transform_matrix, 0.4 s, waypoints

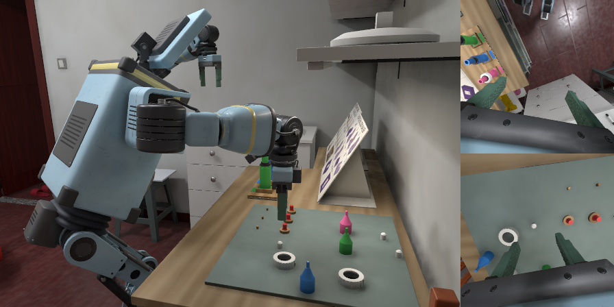R 223 -579 115, 0 1 -100, 74 67 1, 66. L 484 120 403, 0 0 -100, 0 100 0, 110. Base. Camera -384 -1179 476, 58 78 -24, 80 -60 -3
right matrix: -0.670 0.742 0.003 0.223 0.742 0.670 0.008 -0.579 0.004 0.008 -1.000 0.115; gripper: 0.066
left matrix: -1.000 -0.002 0.000 0.484 -0.002 1.000 -0.001 0.120 0.000 -0.001 -1.000 0.403; gripper: 0.110
base: 0.000 0.000 0.000

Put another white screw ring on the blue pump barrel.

right matrix: -0.692 0.722 -0.001 0.174 0.722 0.692 0.001 -0.636 0.002 0.000 -1.000 0.080
left matrix: -1.000 -0.002 0.000 0.485 -0.002 1.000 0.000 0.120 0.000 0.000 -1.000 0.403
